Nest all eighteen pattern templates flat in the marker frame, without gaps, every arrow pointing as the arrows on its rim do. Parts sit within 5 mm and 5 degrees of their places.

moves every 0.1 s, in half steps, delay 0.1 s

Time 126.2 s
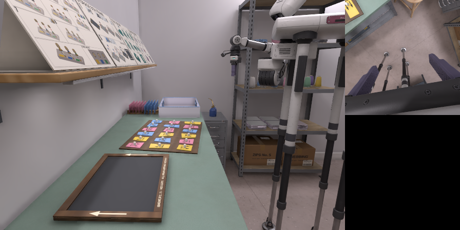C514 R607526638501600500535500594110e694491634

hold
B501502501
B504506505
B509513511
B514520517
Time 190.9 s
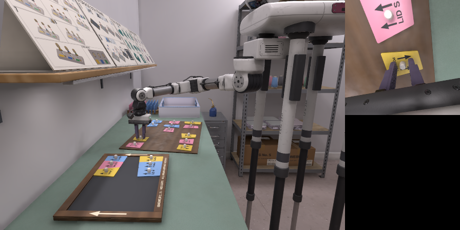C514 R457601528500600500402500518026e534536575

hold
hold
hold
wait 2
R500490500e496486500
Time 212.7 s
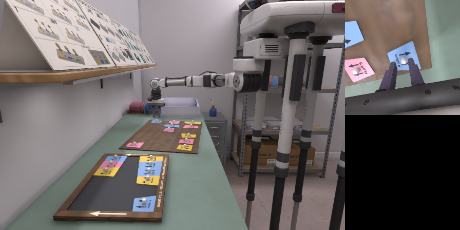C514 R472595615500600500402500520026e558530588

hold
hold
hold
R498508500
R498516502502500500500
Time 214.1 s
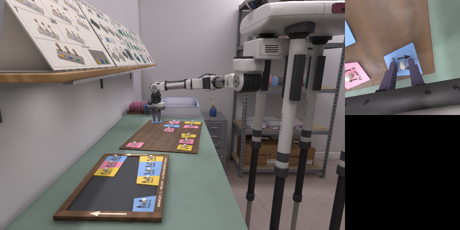C514 R472601615500600501402500520026e558533588

hold
hold
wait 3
R500490500
R500480500
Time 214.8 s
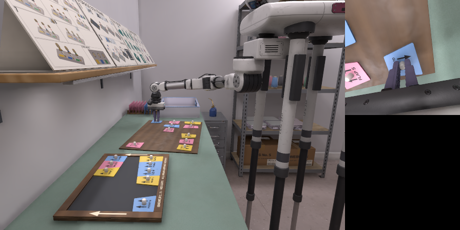C514 R472601615500600501402500520012e558533588

R500468498
R501464492e508476503
R503466474
R505470456
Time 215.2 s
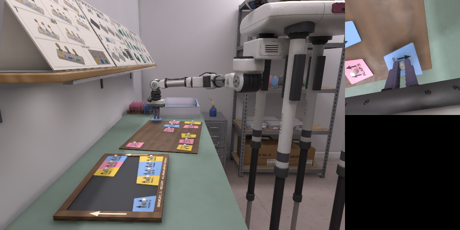C514 R472594614500600501402500520012e559529589

R506478432
R506484412498498500500e525488507
R507490394
R508494382
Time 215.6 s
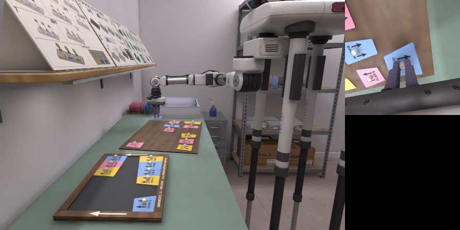C514 R473590601500600501402500520012e563527590

R507498372500498500500e502504500
R506500366500496500500e492500499
R502500361498496500500e480496496
R503502359498496498500
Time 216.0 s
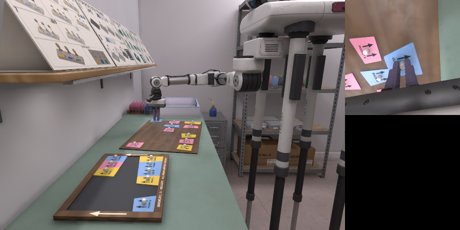C514 R475590572499600501402499518012e563527590

R501500359498496500500
R501504359498496500500e450506484
R501502361498496500500e440500479
R501500361500496500500
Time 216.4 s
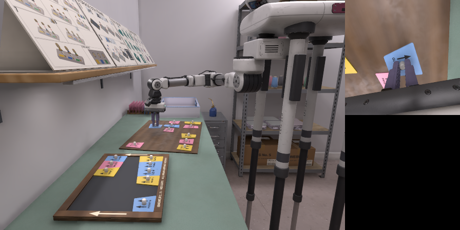C514 R475590542500600501401500515012e553528586

R501500361500496500500
R499500361498496500500e417506456
R501502361498496500500e415504450
R501500361500496500500e412502441
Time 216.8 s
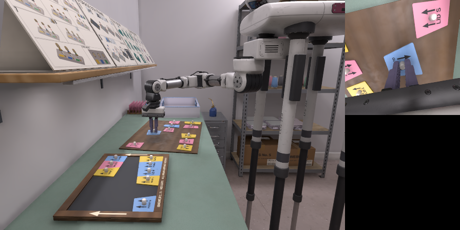C514 R476590513500600500401500513012e536529578

R501500361500496500500e412508431
R501500361498496500500e413506421
R502500361498496500500e417504416
R502500361500496500500e421506406
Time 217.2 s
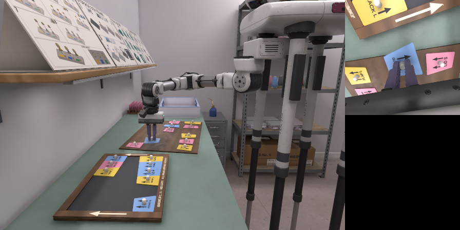C514 R476590484500600500400500510012e517530561

R500500363500496500500e426506396
R502502361498496500500e434502393
R502502361498496500500
R502502363
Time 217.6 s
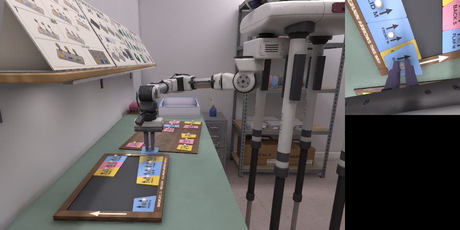C514 R477590455501600501400501507012e503531538

R502504365500496502500e460504378
R502506367e470502380
R503508373e480498385
R504510384498498500500e489504392
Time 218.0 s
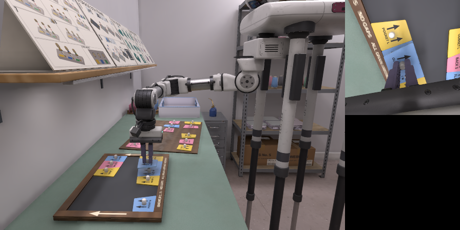C514 R478591427500600501400500505012e496531512

R502508400e496502403
R500508415
R499506441500498502500
R500504464
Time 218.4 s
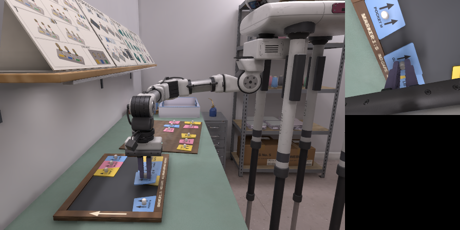C514 R478593406500600501400500504012e496532494

R500502482
R499502492498500500500
hold
hold
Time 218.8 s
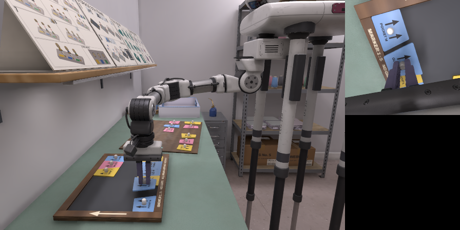C514 R478594403500600500400500503012e496532492

hold
R500508500
R500516500502500500500
R500522500
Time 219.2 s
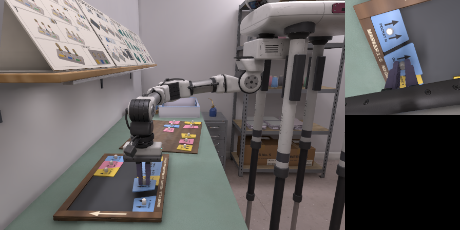C514 R478595403500600500400500503012e496533492

R498522500
R500518500
R500514500
R504508500
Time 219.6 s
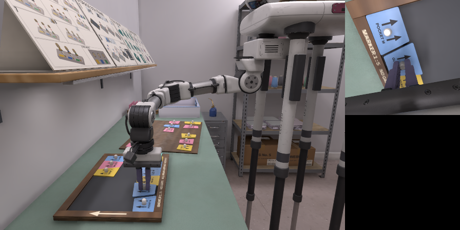C514 R478599403500600501400500503012e496535491

R506504501
R508502499
R506502501
R504502500
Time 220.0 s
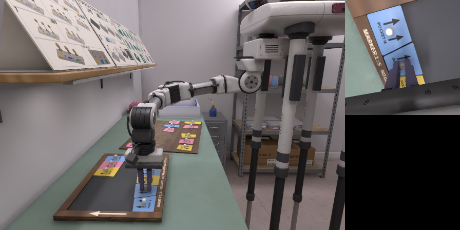C514 R480600403500600501400500503012e497536492

hold
hold
R502502500500500500514
hold
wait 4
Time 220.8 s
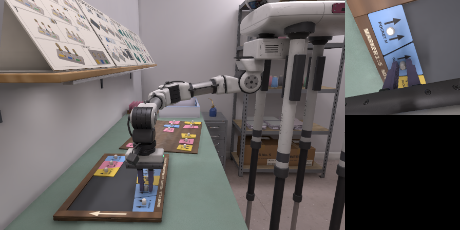C514 R480600403500600501400500503026e497536492

hold
hold
R500490500e498488498
R500482500
R500474504
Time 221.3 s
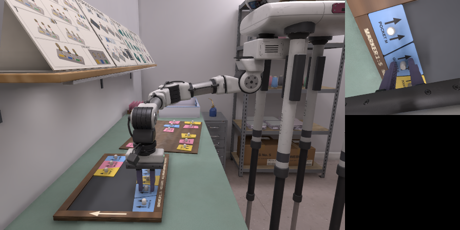C514 R480598403500600501400500503026e496534492

R497470510
R490470529500498500500
R486474553500496500500
R480484580500494500500e497486578
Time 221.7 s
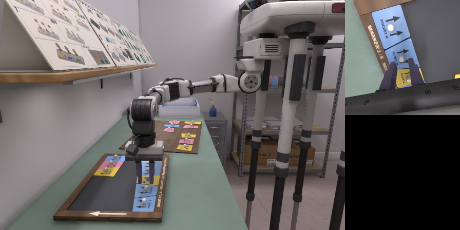C514 R479593407500600501400500502026e496532498

R476490600500490500500
R472496617500488498500
R469500627500486498500e516498615
R466504633500484500500e524496616
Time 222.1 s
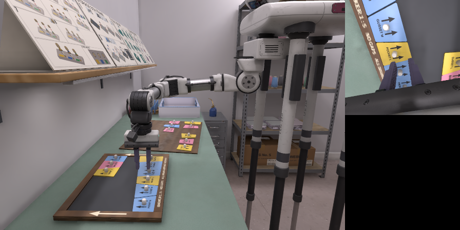C514 R473591429500600500400500495026e497531520

R466506635500484500500e531496610
R466506635502484500500
R466508635502484500500
R466508633500484500500e547500592
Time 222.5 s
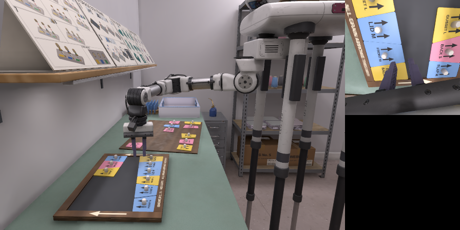C514 R466592457499600500401499483026e505531542

R466508633500484498500e549498582
R466508631500484498500e548498572
R467508627502484500500e547498564
R470508615502486500500e540498551
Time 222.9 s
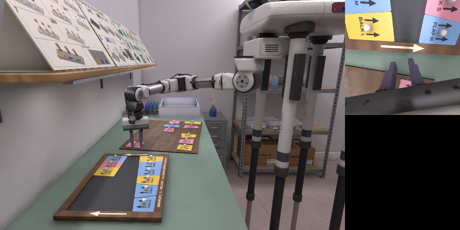C514 R459594485500600500404500471026e515531558

R474506598500490500500e532498538
R482504570500494500500
R489502545500496500500
R493500523
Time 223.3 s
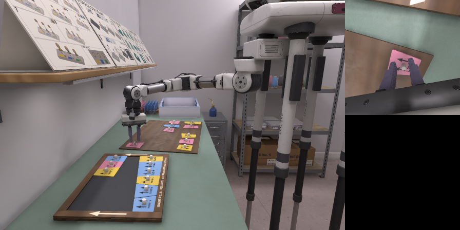C514 R454595503500600500406500465026e520531565

R497502512
hold
hold
hold
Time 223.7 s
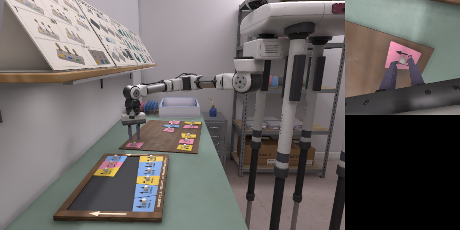C514 R453595505500600500407500464026e521531565

R500506500
R500514500502500502500
R500524500
R500526500500500500500
R500522500
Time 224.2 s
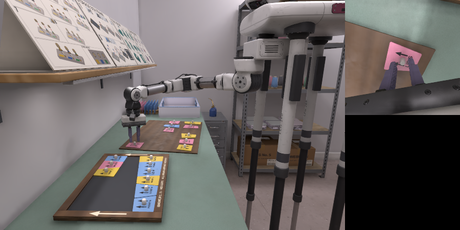C514 R453598505500600501407500464026e521532565

R500514500
R500508500
hold
hold
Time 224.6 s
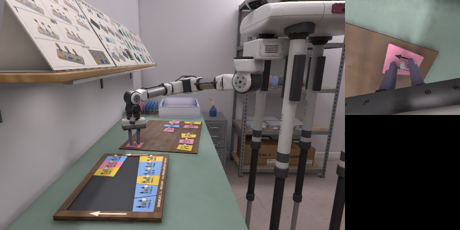C514 R453601505500600500407500464026e521534565

R500498500500500500474
hold
hold
hold
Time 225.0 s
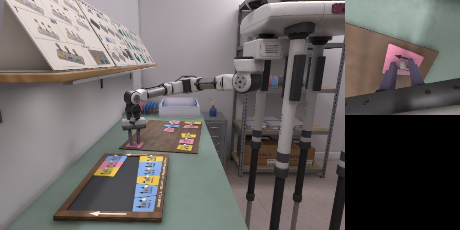C514 R453601505500600500407500464017e521534565

hold
hold
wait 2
R500490500
R500480500
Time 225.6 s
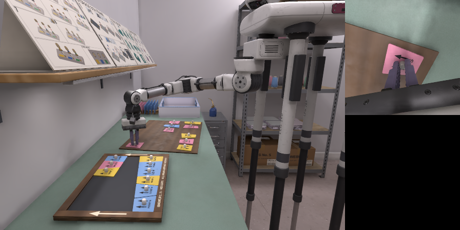C514 R453601505500600500407500464012e521534565

R498470498e500478502
R497466494500502500500
R494466483500516500500
R491474471500538500500
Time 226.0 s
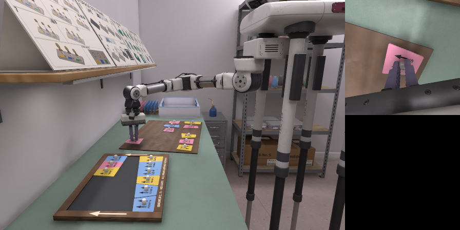C514 R452594504500600500405500469012e520530564

R487482458500566500500e475496473
R484490448500588500500e468496464
R483496442500602500500e469504460
R483500440500606500500e467506456
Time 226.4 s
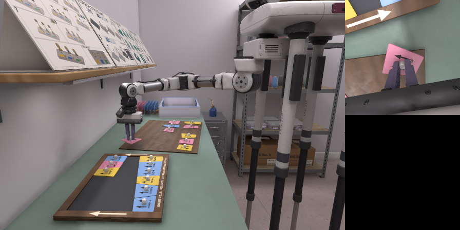C514 R449591493500600501404500526012e514530557

R483502444500606500500e469506456
R484504450500598500500e474508461
R488502462498576502500e481504472
R493502477500550502500e490504483
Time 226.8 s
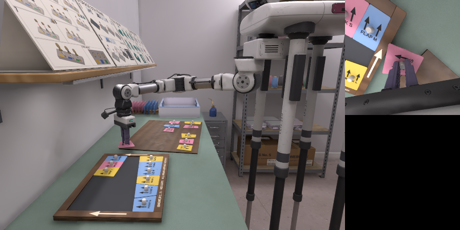C514 R446592484500600501438500578012e509531550

R497500490500526500500e495502491
R499500494500512500500
hold
R500500498500502500500
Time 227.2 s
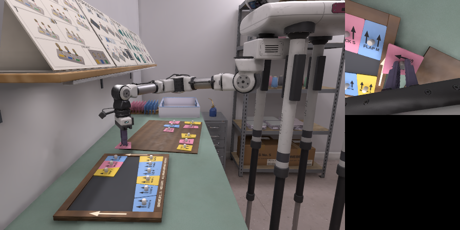C514 R446592481500600501453499588012e508531548

hold
hold
hold
B500504500
B500511500
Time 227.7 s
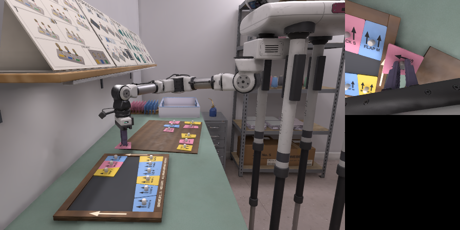C514 R446592481500600500453500588012e508531547

B500520500
B500527500
B500533500
B500537500
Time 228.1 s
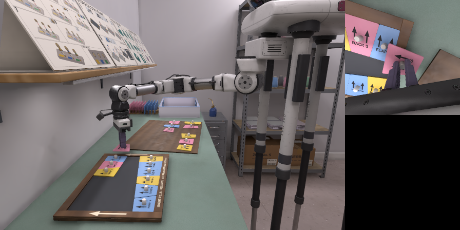C514 R445592470500600500453500588012e507531537

B500539500
B500539500
B500538500
B500534500
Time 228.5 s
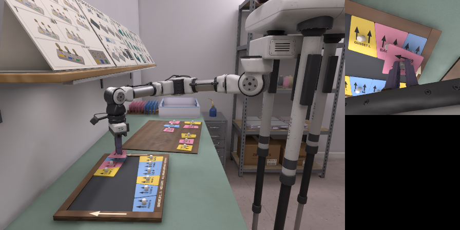C514 R445592454500600501453499588012e507531520

B500529501
B500522501
B500515500
hold
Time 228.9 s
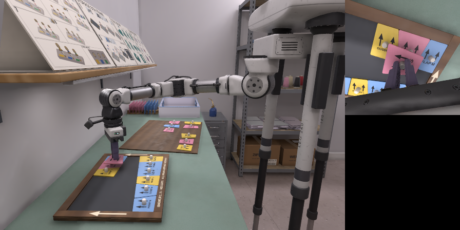C514 R445592443500600501453499588012e506531510

hold
hold
R499500492500512500500 B500501500
R496500481500530500500
